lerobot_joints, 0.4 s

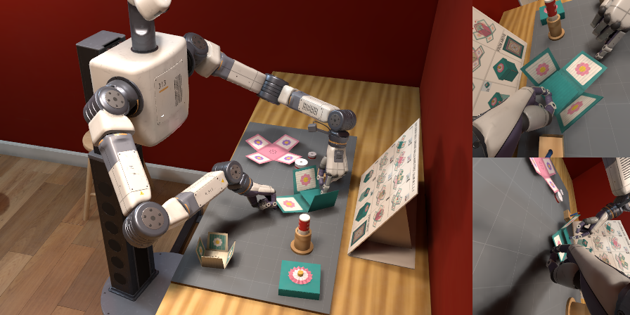R joints 49 33 -83 115 23 -57 9, 456 -4 26, 38 -13 -92, 31 95 -1, 0, tips 33 78 95, 29 110 122, 6 40 64, -10 38 58, -22 37 54. L joints 49 37 -49 75 73 -85 -23, 557 236 44, -39 16 -91, -54 75 37, 0, tips 33 -78 94, 28 -110 121, 5 -40 64, -10 -38 58, -22 -37 55. Torso joints 719. Base. Camera 954 -1229 1123, -37 75 -55, 90 44 1
{"right_j1.pos": 48.5, "right_j2.pos": 33.1, "right_j3.pos": -83.2, "right_j4.pos": 115.2, "right_j5.pos": 23.0, "right_j6.pos": -56.6, "right_j7.pos": 9.3, "right_grip.pos": 0, "right_thumb_x.pos": 33.2, "right_thumb_y.pos": 78.3, "right_thumb_z.pos": 94.6, "right_index_x.pos": 29.3, "right_index_y.pos": 109.7, "right_index_z.pos": 121.6, "right_middle_x.pos": 5.7, "right_middle_y.pos": 39.8, "right_middle_z.pos": 63.8, "right_ring_x.pos": -10.2, "right_ring_y.pos": 37.8, "right_ring_z.pos": 58.3, "right_little_x.pos": -22.3, "right_little_y.pos": 37.1, "right_little_z.pos": 54.2, "left_j1.pos": 49.5, "left_j2.pos": 36.6, "left_j3.pos": -48.9, "left_j4.pos": 74.6, "left_j5.pos": 73.1, "left_j6.pos": -84.8, "left_j7.pos": -22.7, "left_grip.pos": 0, "left_thumb_x.pos": 32.9, "left_thumb_y.pos": -78.2, "left_thumb_z.pos": 94.2, "left_index_x.pos": 27.6, "left_index_y.pos": -110.1, "left_index_z.pos": 121.4, "left_middle_x.pos": 5.2, "left_middle_y.pos": -40.1, "left_middle_z.pos": 63.7, "left_ring_x.pos": -9.8, "left_ring_y.pos": -37.9, "left_ring_z.pos": 58.4, "left_little_x.pos": -22.2, "left_little_y.pos": -37.1, "left_little_z.pos": 54.7, "t1.pos": 719.2, "forward.pos": 0.0, "left.pos": 0.0, "turn_left.pos": 0.0}

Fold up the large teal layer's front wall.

{"right_j1.pos": 54.5, "right_j2.pos": 28.3, "right_j3.pos": -80.4, "right_j4.pos": 113.7, "right_j5.pos": 30.2, "right_j6.pos": -61.8, "right_j7.pos": 7.7, "right_grip.pos": 0, "right_thumb_x.pos": 33.2, "right_thumb_y.pos": 78.2, "right_thumb_z.pos": 94.6, "right_index_x.pos": 28.8, "right_index_y.pos": 109.8, "right_index_z.pos": 121.3, "right_middle_x.pos": 5.6, "right_middle_y.pos": 40.0, "right_middle_z.pos": 64.1, "right_ring_x.pos": -10.3, "right_ring_y.pos": 37.9, "right_ring_z.pos": 58.7, "right_little_x.pos": -21.6, "right_little_y.pos": 37.0, "right_little_z.pos": 54.4, "left_j1.pos": 49.8, "left_j2.pos": 36.2, "left_j3.pos": -49.7, "left_j4.pos": 73.6, "left_j5.pos": 72.1, "left_j6.pos": -85.2, "left_j7.pos": -22.4, "left_grip.pos": 0, "left_thumb_x.pos": 32.5, "left_thumb_y.pos": -78.5, "left_thumb_z.pos": 94.6, "left_index_x.pos": 25.4, "left_index_y.pos": -111.0, "left_index_z.pos": 120.8, "left_middle_x.pos": 5.2, "left_middle_y.pos": -40.1, "left_middle_z.pos": 63.6, "left_ring_x.pos": -9.6, "left_ring_y.pos": -37.2, "left_ring_z.pos": 58.7, "left_little_x.pos": -22.0, "left_little_y.pos": -37.0, "left_little_z.pos": 55.2, "t1.pos": 718.8, "forward.pos": 0.1, "left.pos": -0.2, "turn_left.pos": 0.0}
